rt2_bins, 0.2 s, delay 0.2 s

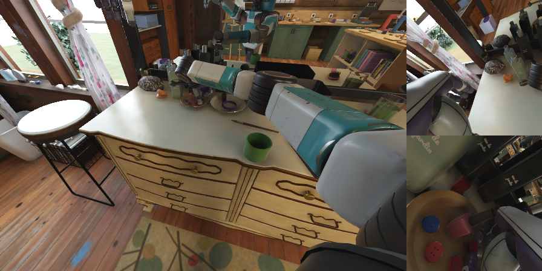R 700 -376 887, -17 -19 -97, 71 -71 2, 4, tips 18 31 103, 18 63 104, 6 36 85, -8 31 77, -18 32 69. L 578 -105 1238, 0 0 -100, -100 0 0, 93, tips 15 10 122, 21 -103 119, 4 -105 123, -13 -106 119, -28 -102 98. Camera 132 -42 1262, 63 -37 -68, -51 -86 0

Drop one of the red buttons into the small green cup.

0 128 127 136 128 128 128 255 128 130 128 128 128 128 128 127 127 128 128 127 128 128 126 128 128 128 128 128 128 0 128 128 128 128 128 128 128 128 128 128 128 128 128 128 128
